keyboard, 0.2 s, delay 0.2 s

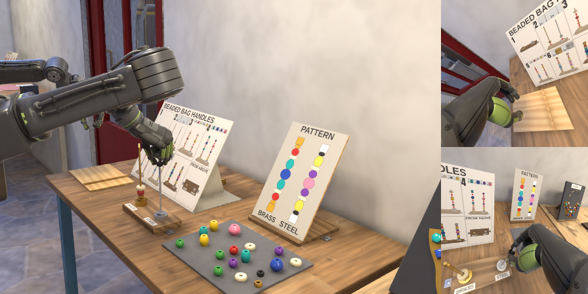R -159 354 1096, -1 95 30, 100 1 1, 3, tips 15 34 124, 16 62 125, 6 44 70, -10 41 63, -21 40 56. L -439 339 1440, 1 100 0, -60 1 -80, 25, tips 15 -27 125, 23 -67 125, 6 -66 126, -10 -40 66, -21 -39 60. Base. Camera 547, 0 27 96, 100 -2 0

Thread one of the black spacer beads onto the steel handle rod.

R> f26 s1 x3
